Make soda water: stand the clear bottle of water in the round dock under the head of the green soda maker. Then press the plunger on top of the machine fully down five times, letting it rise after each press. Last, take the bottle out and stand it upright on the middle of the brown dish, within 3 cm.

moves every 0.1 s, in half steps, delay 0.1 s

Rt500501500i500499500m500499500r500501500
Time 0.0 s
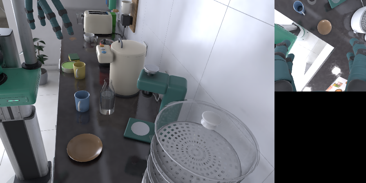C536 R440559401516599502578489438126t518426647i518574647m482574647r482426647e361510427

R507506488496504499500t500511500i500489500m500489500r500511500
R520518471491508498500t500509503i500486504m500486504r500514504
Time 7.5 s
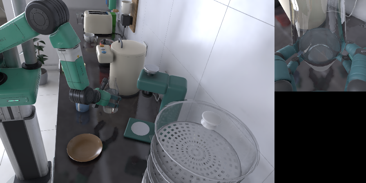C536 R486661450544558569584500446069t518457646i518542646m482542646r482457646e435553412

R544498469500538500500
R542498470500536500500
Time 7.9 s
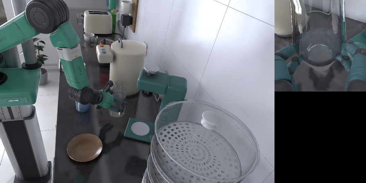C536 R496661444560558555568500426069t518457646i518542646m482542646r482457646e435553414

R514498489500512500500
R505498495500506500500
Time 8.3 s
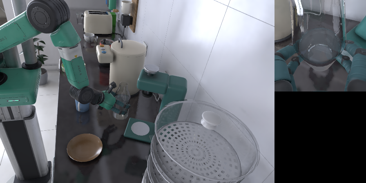C536 R498661442563558552563500422069t518457646i518542646m482542646r482457646e435553414

R498496500
hold
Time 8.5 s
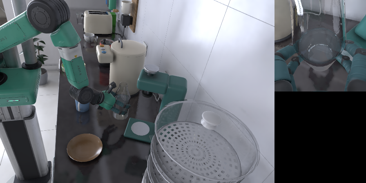C536 R498661442563558552563500422069t518457646i518542646m482542646r482457646e435553414

hold
R498496500
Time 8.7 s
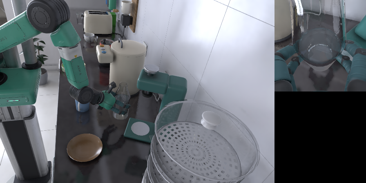C536 R498661443563558552563500422069t518457646i518542646m482542646r482457646e435553414

hold
hold
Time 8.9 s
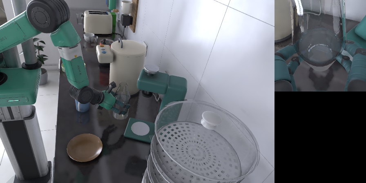C536 R498661443563558552563500422069t518457646i518542646m482542646r482457646e435552414

R512496491500510500500
R525496484500520500500
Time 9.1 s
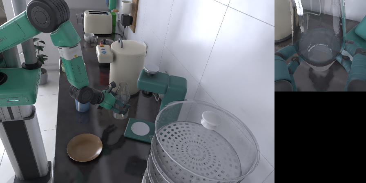C536 R498661442564558551562500422069t518457646i518542646m482542646r482457646e435552414

R540496476500532500500
R543498474500536500500
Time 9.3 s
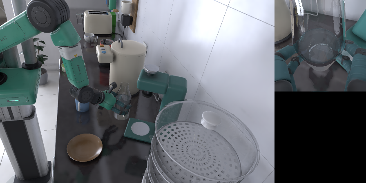C536 R502660440568558545554500416069t518457646i518542646m482542646r482457646e436552416

R547498471500540500500
R548496468500540500500
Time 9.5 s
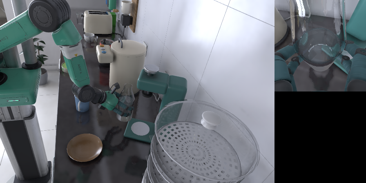C536 R506661438572558538546500411069t518457646i518542646m482542646r482457646e436553418

R550496468500540500500
R551496470500540498500
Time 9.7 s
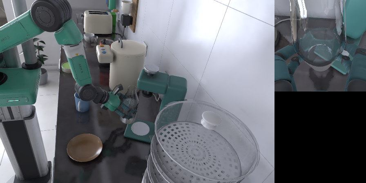C536 R512661434577558526532500405069t518457646i518542646m482542646r482457646e437553420

R551496470500540498500
R547498471500540500500
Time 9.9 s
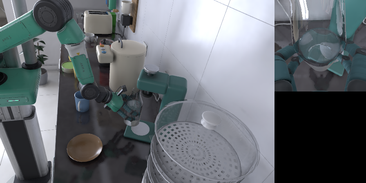C536 R515661431580558518522500403069t518457646i518542646m482542646r482457646e438554423

R541498474500536500500
R534502480500530500500
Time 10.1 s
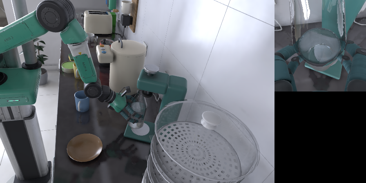C536 R520661428581558508510500400069t518457646i518542646m482542646r482457646e439555425

R522506487500518500500
R511510493500510500500
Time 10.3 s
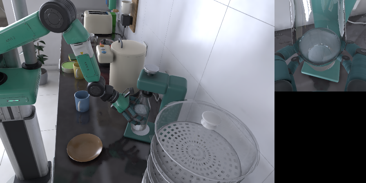C536 R523661426582558501501500400069t518457646i518542646m482542646r482457646e439557427

hold
R500502500
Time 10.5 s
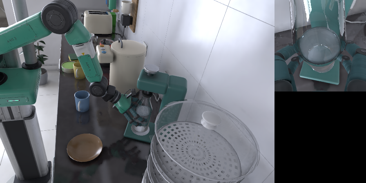C536 R524663426581558499498501400069t518457646i518542646m482542646r482457646e440558427

hold
hold
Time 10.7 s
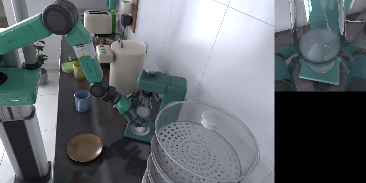C536 R524663426581558499498500400069t518457646i518542646m482542646r482457646e440558427

R500498500t500508500i500486499m500486499r500514499
R500496500t500499500i500500501m500500501r500500501
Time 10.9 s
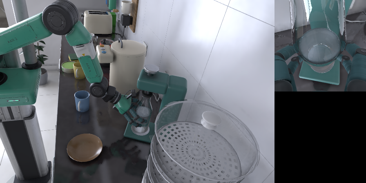C536 R524663426582558499498500400070t518457646i518542646m482542646r482457646e440558427

Rt500498500i500502500m500502500r500498500
Rt500496500i500504500m500504500r500496500
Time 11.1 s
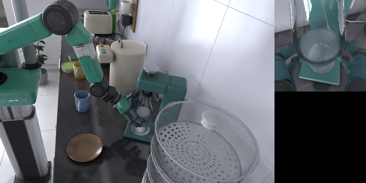C536 R524663426582558499498500400073t518455647i518544647m482544647r482456647e440558427

Rt500491500i500511500m500510500r500490500
Rt500490500i500511500m500511500r500490500
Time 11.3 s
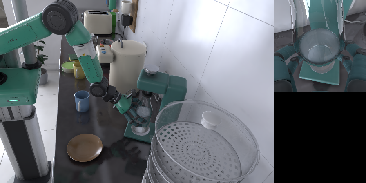C536 R524662426582558499498500400077t518453647i518546647m482546647r482453647e440558427

Rt500494500m500507500
Rr500498500
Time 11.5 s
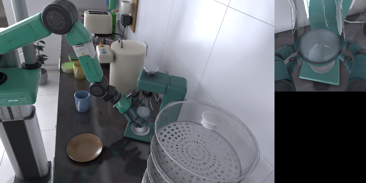C536 R524662426582558499498500400094t518445647i518554647m482554647r482445647e440558427

Ri500501500
R500504500
hold
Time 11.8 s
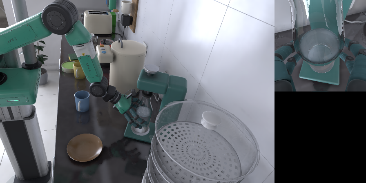C536 R524662426582558499498500400094t518445647i518555647m482555647r482445647e440558427

hold
hold
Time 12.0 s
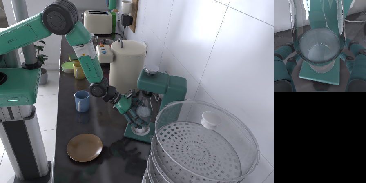C536 R524663426582558499498500400095t518445647i518555647m482555647r482445647e440558427

R475494500
R449486500
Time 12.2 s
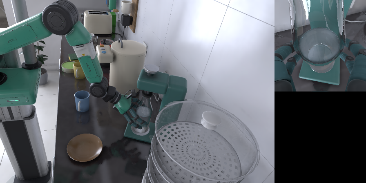C536 R523663426582558499498500400095t518445647i518555647m482555647r482445647e440558427

R416472501
R400460503t500506500i500495500m500495500r500505500
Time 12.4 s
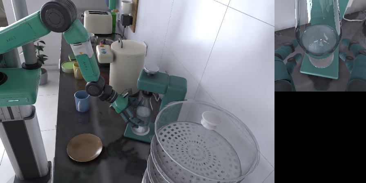C536 R516660426582558499498500400095t518445647i518555647m482555647r482445647e437554427

R400444503t500512500i500489500m500489500r500511500
R412426502t500511500i500489500m500489500r500511500
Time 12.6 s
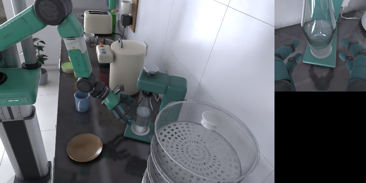C536 R504654426582558499498500400079t518453647i518548647m482548647r482452647e433547427

R441402501500500498500t500507500i500489500m500489500r500511500
R469386501t500504500i500488500m500489500r500511500
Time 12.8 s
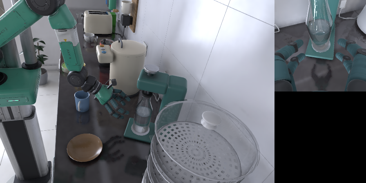C536 R499644426582557499498500400069t518457647i518542647m482542647r482458647e425539427

R494376499t500504500i500488500m500488500r500512500
R504372499t500505500i500488500m500488500r500512500
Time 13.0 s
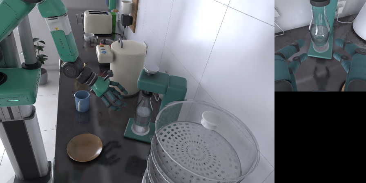C536 R499636426582557499498500400061t518459647i518536647m482536647r482464647e416531427

R506374499500500498500t500511500i500488500m500487500r500512500
R506374501t500512500i500487500m500487500r500513500
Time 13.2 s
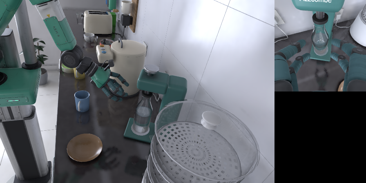C536 R499624426582557498498500400050t518464647i518529647m482529647r482471647e407525428

R506374501t500512500i500488500m500488500r500512500
R508372500500500498500t500513500i500494500m500494500r500506500
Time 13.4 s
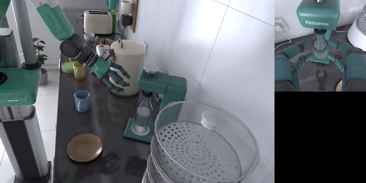C536 R500612426583556498498500400034t518472647i518522647m482521647r482479647e398520428

R512376499t500503500i500497499m500497499r500503499
R522382499500500498500t500506498i500489497m500490497r500511497
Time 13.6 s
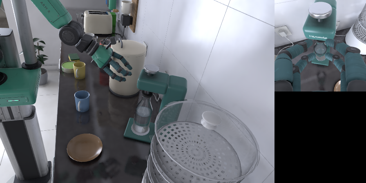C536 R500601426583556498498500400025t518478647i518519647m482519647r482481647e391517428

R553402500501500498500t500505500i500498500m500498500r500502500
R582428500501500496500t500507499i500493498m500493498r500507498
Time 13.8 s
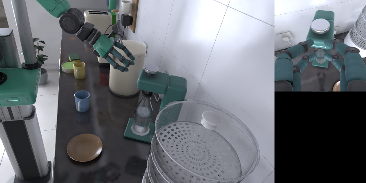C536 R504590426583555498498500400017t518481646i518514646m482514646r482487646e388515428

R602466497t500502501i500503501m500503501r500496501
R604490497r500497501
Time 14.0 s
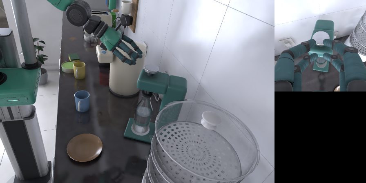C536 R516586426584554498498500400015t518484646i518514646m482514646r482486646e393518428

R584504499500500498500
R560506501
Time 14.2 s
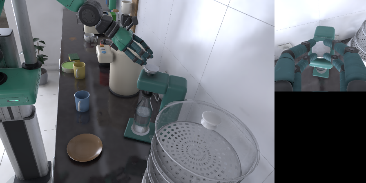C536 R524586426584554499498500400017t518483647i518516646m482516646r482484647e400521428

R531504501
R512502499500500498500m500501500
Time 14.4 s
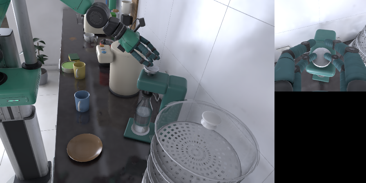C536 R526587426584554499498500400017t518483647i518516646m482516646r482484647e404523428

hold
hold
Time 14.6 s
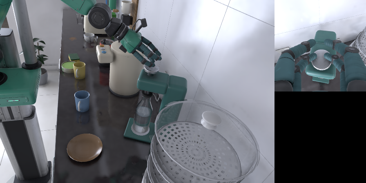C536 R526587426585553498498500400018t518483647i518516646m482517646r482484647e404523428

R500500500
R500506500
R500520500
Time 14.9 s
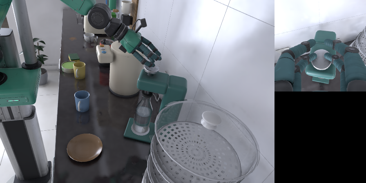C536 R526587426585553498498500400018t518483647i518516646m482517646r482484647e404523428

R500532500
R502536500
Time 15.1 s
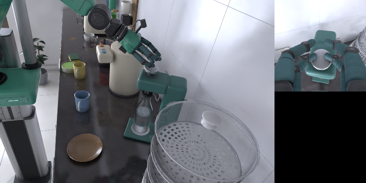C536 R526589426585553499498500400018t518483647i518516646m482517646r482484647e405523428

R500534500
R500530500r500499500
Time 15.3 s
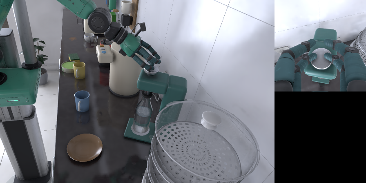C536 R526592426585553498498500400018t518483647i518516646m482517646r482484647e406524428

R500524500
R500518500
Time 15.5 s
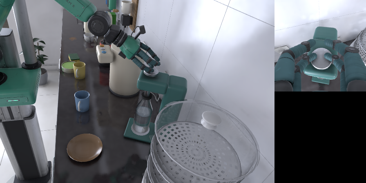C536 R526593426585552498498500400018t518483647i518516646m482517646r482484646e407524428

hold
Rm500500501
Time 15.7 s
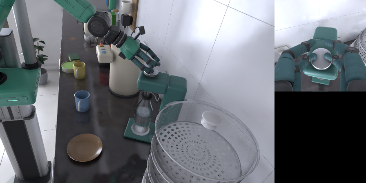C536 R526593426585552498498500400018t518483647i518516646m482517646r482484646e407524428

Rr500499501
R500514500
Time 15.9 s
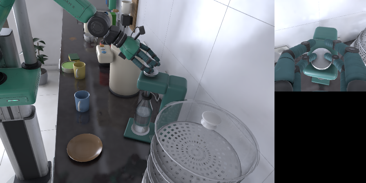C536 R526593425585552498498500400018t518483647i518516646m482517646r482483646e407524428

R500488500r500499501
R500462500m500501501
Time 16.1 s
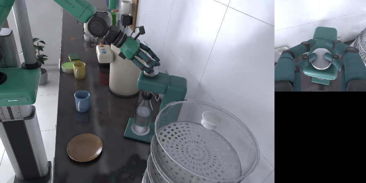C536 R526593425585552498498500400018t518483647i518516646m482516647r482483646e406524428

R500458500
R500478500
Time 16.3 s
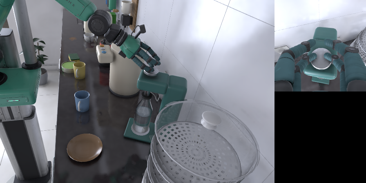C536 R526589425585553498498500400018t518483647i518516646m482517647r482483647e404523428

R500518500
R502540501m500500499
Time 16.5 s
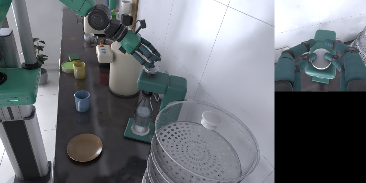C536 R526588425585553498498500400018t518483647i518516646m482517647r482483647e405523428

R500544500
R500532500r500500499
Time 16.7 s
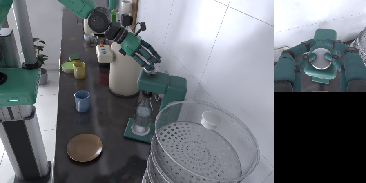C536 R526592425585553498498500400018t518483647i518516646m482517647r482483647e406524428

R500522500
hold
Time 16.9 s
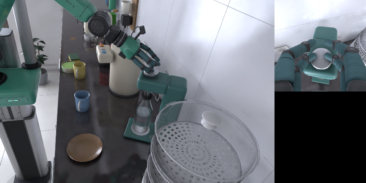C536 R526593426585552498498500400018t518483647i518516646m482517646r482483646e407524428

hold
R500512500m500500501
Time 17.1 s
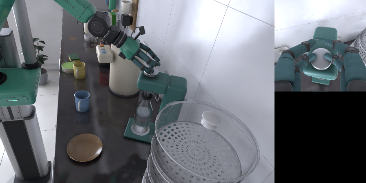C536 R526593425585552498498500400018t518483647i518516646m482517646r482483646e407524428

R500486500r500501501
R500462500
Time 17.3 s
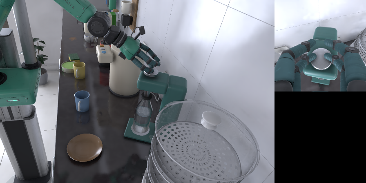C536 R526593425585553498498500400018t518483647i518516646m482517646r482483646e406524428

R500458500
R500480500
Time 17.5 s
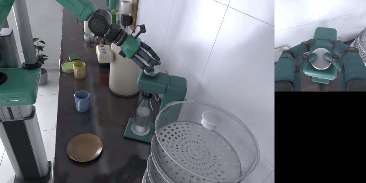C536 R526588425585553498498500400018t518483647i518516646m482517647r482483647e405523428

R500516500
R502540500
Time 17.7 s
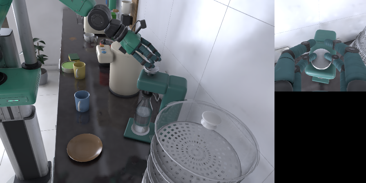C536 R526588425585553498498500400018t518483647i518516646m482517647r482483647e405523428

R500544500
R500534500
